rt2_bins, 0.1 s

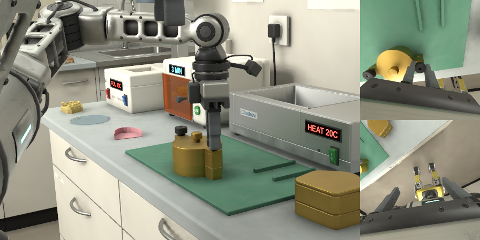R 278 29 1249, 0 0 -100, 0 -100 0, 110. L 392 395 993, 0 0 -100, -4 -100 0, 24. Base. Camera 212 -593 1271, 11 97 -23, 99 -13 -4

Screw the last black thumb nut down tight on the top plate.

0 128 128 128 128 128 128 0 128 128 128 128 128 172 163 128 128 128
